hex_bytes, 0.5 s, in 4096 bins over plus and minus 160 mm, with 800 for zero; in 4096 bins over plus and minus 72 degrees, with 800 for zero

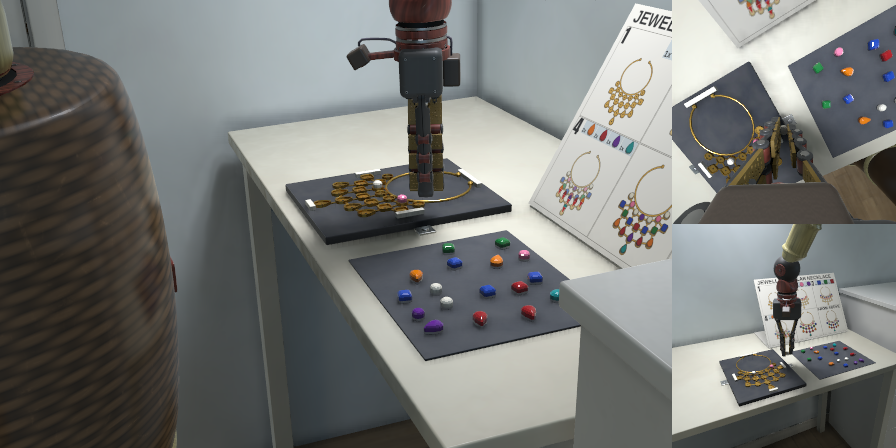R 95 397 1060, 1 100 -1, -15 0 -99, 11. Camera 1246, -2 39 92, 100 6 0

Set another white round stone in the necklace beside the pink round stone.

59651D80A7FF806870FFD
